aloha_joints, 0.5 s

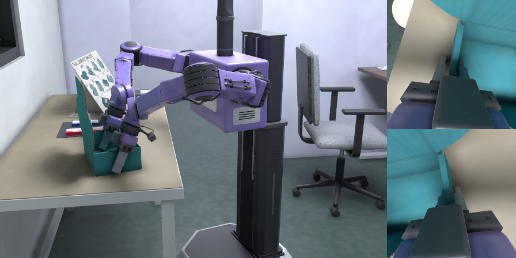R joints 105 42 65 119 -91 -80 107, 500 -125 23, 43 -1 -90, 0 -100 1, 18. L joints 111 35 58 117 -89 -77 108, 501 112 22, 43 6 -90, -1 -100 -7, 29. Torso joints 592. Base. Camera 758 1451 585, -35 -88 -31, -93 38 -2
[1.940, 0.606, 1.020, 2.041, -1.545, -1.343, 1.881, 0.30, 1.830, 0.730, 1.132, 2.078, -1.596, -1.394, 1.862, 0.19, 0.592, 0.000, 0.000, 0.000]

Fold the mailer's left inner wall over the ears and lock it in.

[2.022, 0.696, 1.076, 2.131, -1.482, -1.362, 1.868, 0.34, 1.866, 0.764, 1.141, 2.125, -1.591, -1.405, 1.877, 0.34, 0.591, 0.000, 0.000, 0.000]
